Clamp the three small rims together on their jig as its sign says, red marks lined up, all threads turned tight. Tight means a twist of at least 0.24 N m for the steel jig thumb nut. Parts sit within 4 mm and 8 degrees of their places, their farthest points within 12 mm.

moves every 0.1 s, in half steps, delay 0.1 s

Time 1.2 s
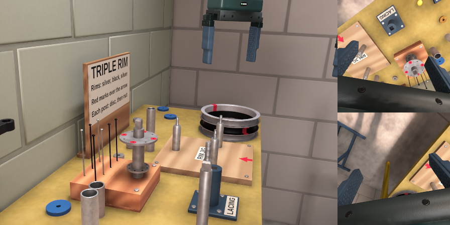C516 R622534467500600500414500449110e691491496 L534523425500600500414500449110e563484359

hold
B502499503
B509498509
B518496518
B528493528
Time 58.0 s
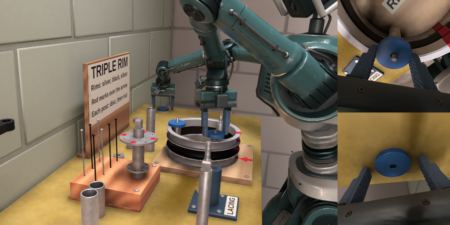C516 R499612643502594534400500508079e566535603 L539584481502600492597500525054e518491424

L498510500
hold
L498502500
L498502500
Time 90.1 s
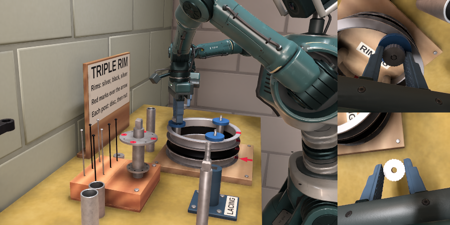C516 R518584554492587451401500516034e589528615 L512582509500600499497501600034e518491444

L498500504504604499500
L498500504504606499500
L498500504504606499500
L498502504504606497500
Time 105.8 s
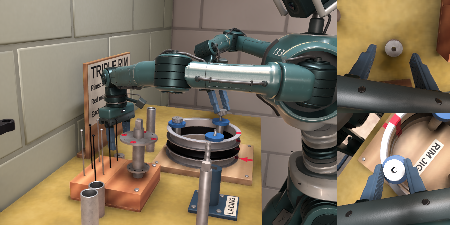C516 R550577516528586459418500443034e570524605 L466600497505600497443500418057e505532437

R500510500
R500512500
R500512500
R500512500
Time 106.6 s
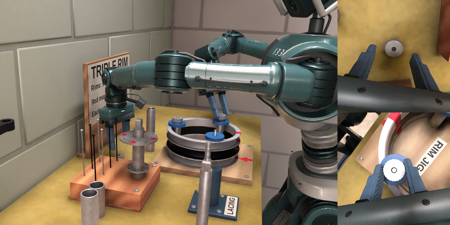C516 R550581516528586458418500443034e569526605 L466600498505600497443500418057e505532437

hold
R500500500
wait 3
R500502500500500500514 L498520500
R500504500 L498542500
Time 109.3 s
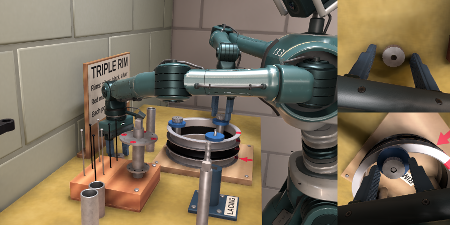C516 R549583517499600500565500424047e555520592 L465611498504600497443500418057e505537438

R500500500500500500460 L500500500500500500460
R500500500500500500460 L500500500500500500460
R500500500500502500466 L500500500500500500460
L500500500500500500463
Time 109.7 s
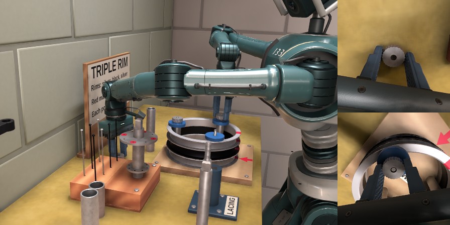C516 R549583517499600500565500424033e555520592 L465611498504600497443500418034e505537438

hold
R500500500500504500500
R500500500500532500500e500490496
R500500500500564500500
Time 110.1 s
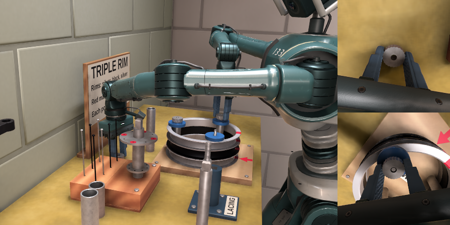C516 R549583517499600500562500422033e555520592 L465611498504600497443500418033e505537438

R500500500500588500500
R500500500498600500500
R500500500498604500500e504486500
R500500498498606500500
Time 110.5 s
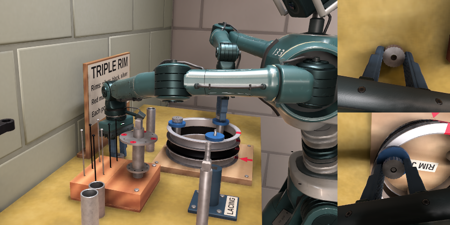C516 R549583517500600500492500400033e556517592 L465611498504600497443500418033e505537438

R500500498498606500500
R500500498498606500500 L500496500
R500500498498606500500e504484499 L502474500
R500500498500606502500 L506450499500498500500
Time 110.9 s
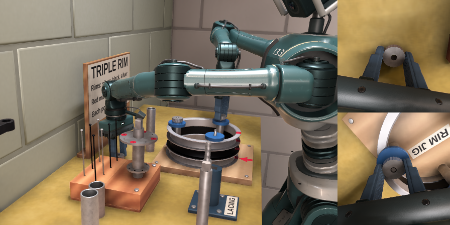C516 R549583517501600500425501434033e556515591 L465609498504600497443500418033e505536438

R500500498500608502500 L521432497500492500500
R500500498498608502500 L539426493500488498500
R500500496498606502500e504486500 L558430489498484498500
R499500496500606502500 L568438486498482500500
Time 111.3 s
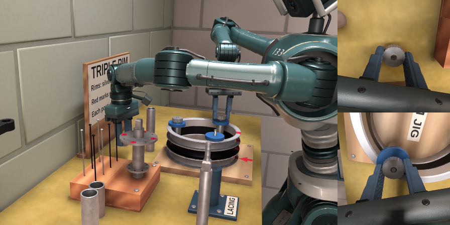C516 R549583517501600500400501506033e557512591 L473594496504600498450500414033e505527430

R499500496500606502500 L574444485500480500500
R499500496500606502500e502484496 L574450485500478500500
R498500498500606502500 L566458488498480498500
R498500498500606502500 L554466491498484498500e509468477
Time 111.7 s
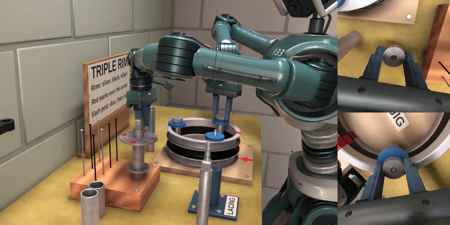C516 R549583517501600500433500574033e557509590 L488584493504600498463500407033e506520421

R498500498500606502500 L531480494e506480487
R498500498500606502500
R498500498500608502500e503478492
R498500498500608502500
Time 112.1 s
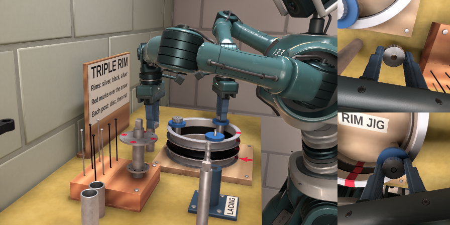C516 R549583517500600500494500600033e558507589 L492581492505600498467500406033e507517420

R498500498500606502500
R498500498500604500500e505478495
R498500498498596500500
R498500498500580502500
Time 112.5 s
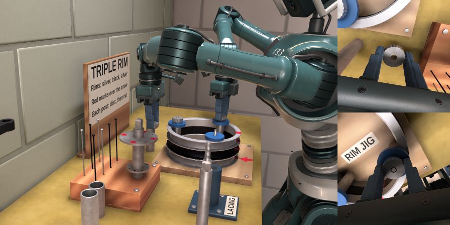C516 R549583517500600500571500570033e559501587 L492581492505600498466500406033e507517420

R498500498500548500500
hold
hold
hold
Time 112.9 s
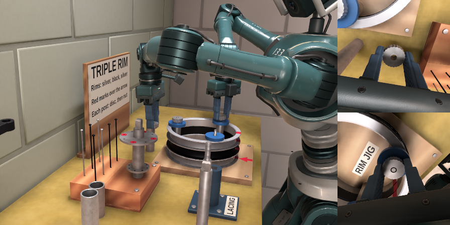C516 R549583517500600500584499554033e559500587 L492581492505600498466500406033e507517420

R498500498500500502515
hold
hold
hold
R502500502500482500500
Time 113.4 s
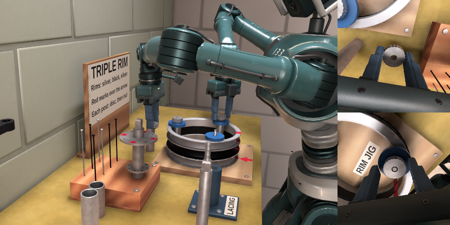C516 R549583517500600500585500553048e559500586 L492581492505600498466500406033e507517420

R500500502500452500500
R500500500500424498500
R500500500500406500500
R500500500500398500500e497514506
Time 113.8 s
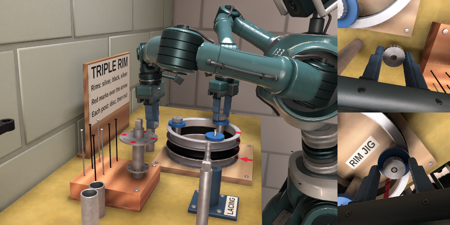C516 R549583517500600500557500582048e558504588 L492581492505600498466500406033e507517420

R500500500500394500500
R500500500500394500500
R500502500500394500500
R500500500500394500500e498514504
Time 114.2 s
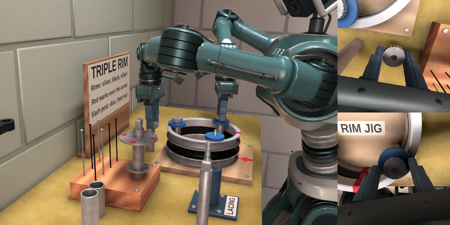C516 R549583517500600500484500599048e557507589 L492581492505600498466500406033e507517420

R500500500502394500500
R500500500502394500500
R500500500500394500500
R500500502500394500500e500512504
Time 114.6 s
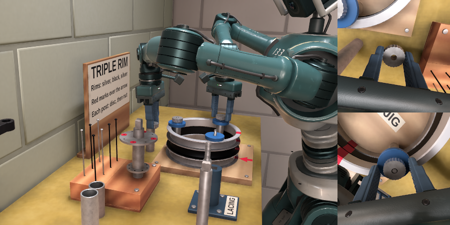C516 R549583517500600500419500559048e557511590 L492581492505600498466500406033e507517420

R500500500500394500500
R500500500500394500500
R500500500500394500500
R500500500500394500500e498512500
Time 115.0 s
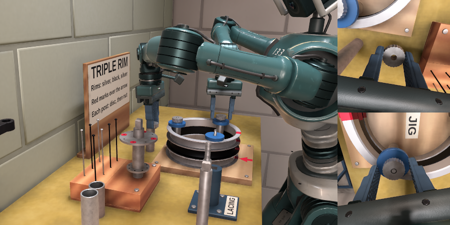C516 R549583517500600500401500486048e556514591 L492581492505600498466500406033e507517420

R500500500502394500500
R500500500502394500500
R500500500500394498500e498510502
R500500500500394498500
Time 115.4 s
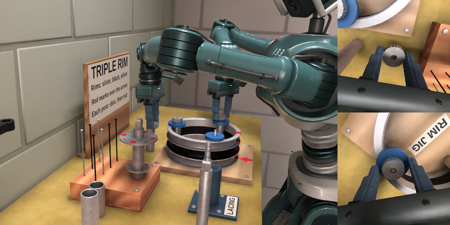C516 R549583517500600500439500421048e556516591 L492581492505600498466500406033e507517420

R500502500500394500500
R500502500500394500500
R500500502500396500500e502504502
R500500500500400500500
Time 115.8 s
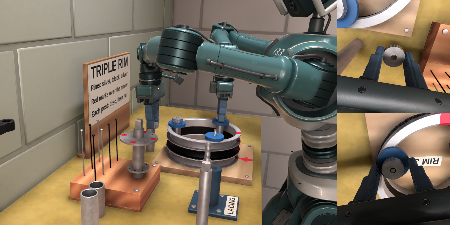C516 R549583517500600500512500401048e556518592 L492581492505600498466500406033e507517420

R500500500502410500500
R500500500502436500500
R500500500500468500500
hold
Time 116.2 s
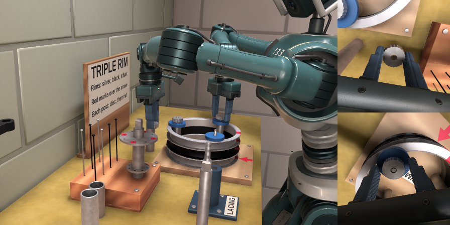C516 R549583517500600500563500422048e555520592 L492581492505600498466500406033e507517420

hold
R500500500500502500460
R500500500500502500460
R500498500500500500460
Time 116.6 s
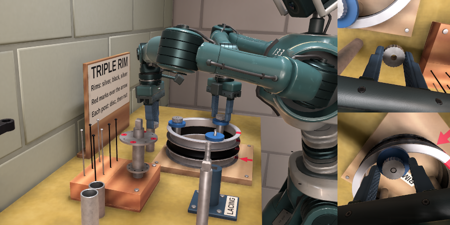C516 R549583517500600500564500423048e555520592 L492581492505600498466500406033e507517420

hold
R500500500
hold
R500500500500500500460
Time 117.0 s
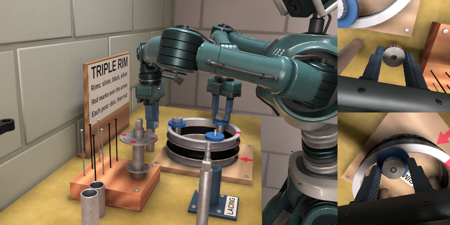C516 R549583517500600500564500423036e555520592 L492581492505600498466500406033e507517420

R500500500
R500500500500506500500
R500500500500532500500
R500500500500564500500
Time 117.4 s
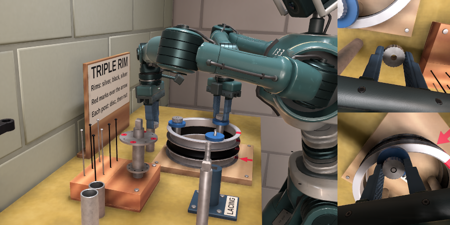C516 R549583517500600500561500420033e555520592 L492581492505600498466500406033e507517420

R500500500500588500500e502488500
R500500500500600500500
R500500500500604502500
R500500498500606502500e500486496
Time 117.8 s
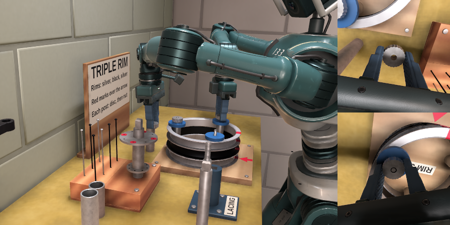C516 R549583517500600500500500400033e556518592 L492581492505600498466500406033e507517420

R500500498500606500500
R500500498498606500500
R500500498498606500500e504486500
R500500498498606500500
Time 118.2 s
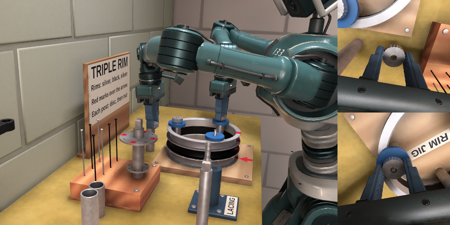C516 R549583517500600500437500422033e556516591 L492581492505600498466500406033e507517420

R500500498500606500500
R500500498500606502500
R500500498500606502500e502484496
R498500498498606502500
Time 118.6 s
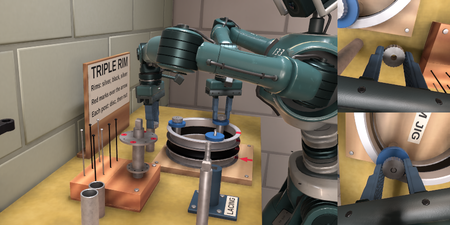C516 R549583517500600500400500498033e556512591 L492581492505600498466500406033e507517420

R498500498498606502500
R498500498498608502500e504482497
R498500498500606502500
R498500498500606500500
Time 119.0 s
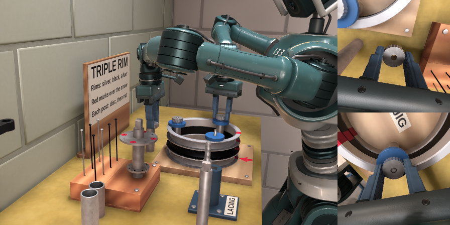C516 R549583517500600500427500569033e557509590 L492581492505600498466500406033e507517420

R498500498500606500500
R498500498500606502500
R498500498500606502500e503480492
R498500498500606502500
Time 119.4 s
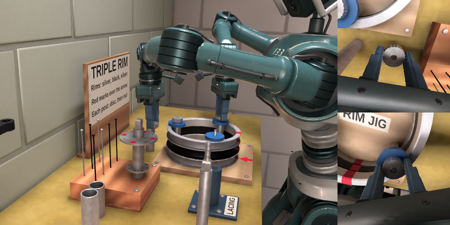C516 R549583517500600500495500600033e558506589 L492581492505600498466500406033e507517420

R498500498500606500500
R498500498500606500500e503480492
R498500498500596500500
R498500498500580502500
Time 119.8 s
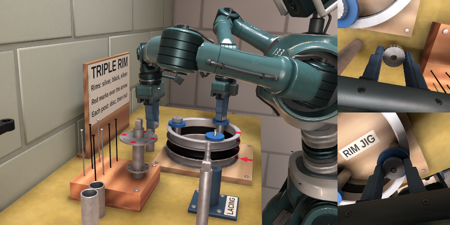C516 R549583517500600500566500575033e558502587 L492581492505600498466500406033e507517420

R498500498500548502500
R498500498500518500500
hold
hold
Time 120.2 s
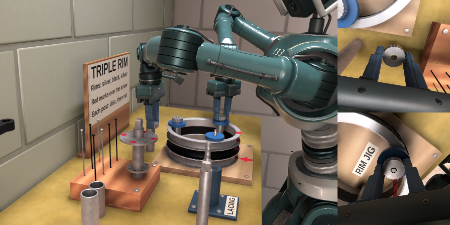C516 R549583517500600501585500553033e558501587 L492581492505600498466500406033e507517420

R498500498498500500515
hold
hold
hold
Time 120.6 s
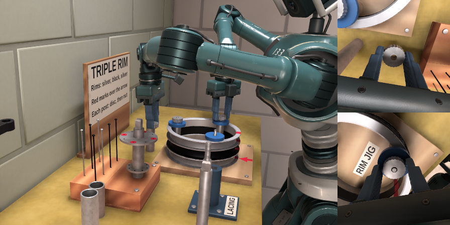C516 R549583517500600500585500552048e559501587 L492581492505600498466500406033e507517420

R502500502500494500500
R500500500500466500500
R500500500500436500500
R500500500500412500500e498510504
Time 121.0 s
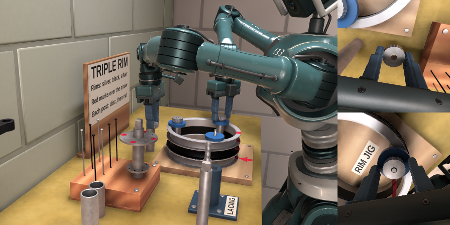C516 R549583517500600500580500560048e558502587 L492581492505600498466500406033e507517420

R500500500502400500500
R500500500502394500500
R500500500500394500500
R500500502500394500500
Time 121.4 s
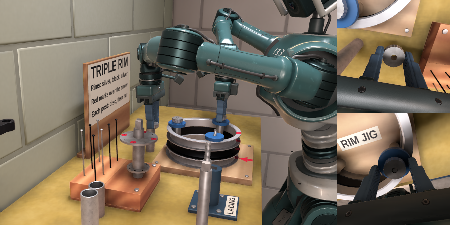C516 R549583517500600500513500599048e557506589 L492581492505600498466500406033e507517420

R500502500500394500500e497514506
R500500500500392500500
R500500500500392500500
R500500500500394500500e499510506
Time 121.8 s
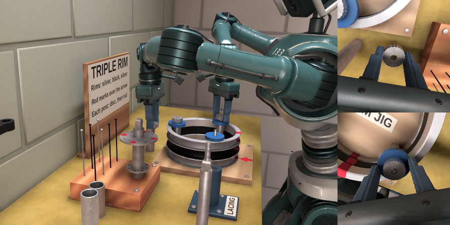C516 R549583517500600500447500585048e557509590 L492581492505600498466500406033e507517420

R500500500500394500500
R500500500500394500500
R500500500500394500500
R500500500500394500500
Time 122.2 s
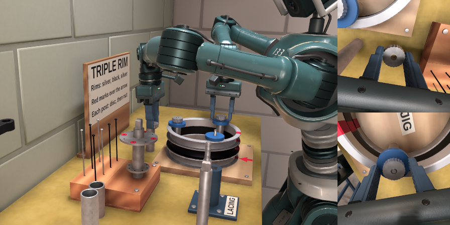C516 R549583517500600500401500514048e556513591 L492581492505600498466500406033e507517420

R500500500502392500500e498508504
R500500500502392500500
R502500500500394500500
R502502500500394500500e500512504
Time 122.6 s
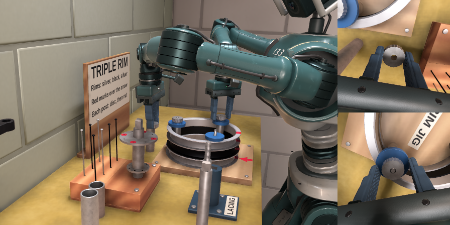C516 R549583517500600500420500440048e556516591 L492581492505600498466500406033e507517420

R500500500500394500500
R500500500502392500500
R498500500502392500500e498506502
R500500500500394500500
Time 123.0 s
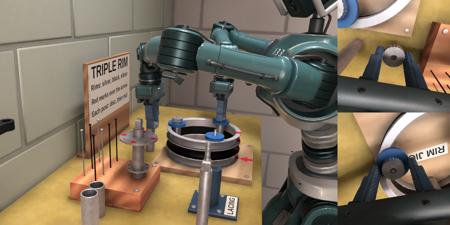C516 R549583517500600500485500401048e556518591 L492581492505600498466500406033e507517420

R500500500500396498500
R500500500500404500500
R500500500502418500500
R500500500502452500500
